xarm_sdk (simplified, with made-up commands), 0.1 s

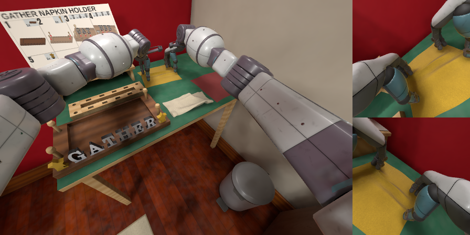R 1094 -181 32, -1 1 -100, 92 39 0, 67, tips 21 14 155, 30 102 156, 6 101 156. L 1035 -4 32, 0 -1 -100, -99 -13 0, 68, tips 21 -14 154, 30 -102 155, 6 -102 155. Base. Camera 256 -18 458, 65 -15 -75, -23 -97 0
right.set_servo_cartesian([1094.2, -180.8, 32.3, -179.7, -0.4, 113.1])
right.set_gripper_position(478)
right.move_thumb(21.1, 14.2, 154.5)
right.move_index(30.4, 102.3, 156.1)
right.move_middle(5.6, 100.9, 155.6)
left.set_servo_cartesian([1034.5, -4.4, 31.8, -179.8, -0.4, -82.3])
left.set_gripper_position(484)
left.move_thumb(21.4, -13.6, 154.2)
left.move_index(30.2, -101.9, 155.3)
left.move_middle(5.6, -101.7, 154.9)
base.move(0.0, 0.0, 0.0)

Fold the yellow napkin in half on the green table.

right.set_servo_cartesian([1093.2, -180.4, 34.3, -179.7, -0.5, 113.1])
right.set_gripper_position(577)
right.move_thumb(21.1, 7.5, 153.5)
right.move_index(30.0, 107.8, 154.9)
right.move_middle(5.6, 108.5, 154.7)
left.set_servo_cartesian([1034.6, -4.4, 33.6, -179.9, -0.4, -82.3])
left.set_gripper_position(586)
left.move_thumb(21.5, -8.2, 153.8)
left.move_index(30.0, -107.5, 154.5)
left.move_middle(6.6, -112.8, 153.4)
base.move(0.0, 0.1, 0.0)
